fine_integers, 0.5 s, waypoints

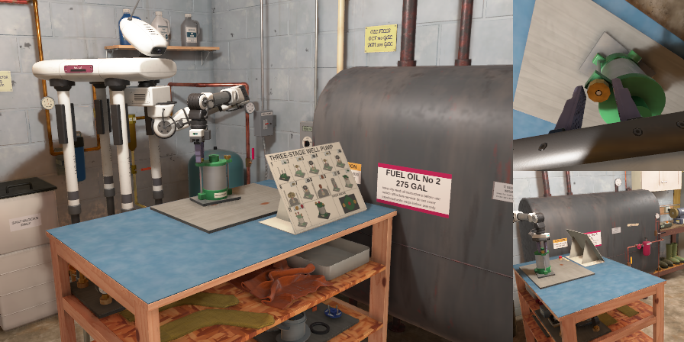R 490 -230 195, 0 0 -100, -10 99 0, 37. Base. Camera 1122 -1962 542, -22 95 -21, 97 22 -1
49046,-22963,19481,-1599,31348,-34,3749,0,0,0

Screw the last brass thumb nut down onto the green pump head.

49035,-22930,19556,-14754,27714,-54,3749,1,-2,-7
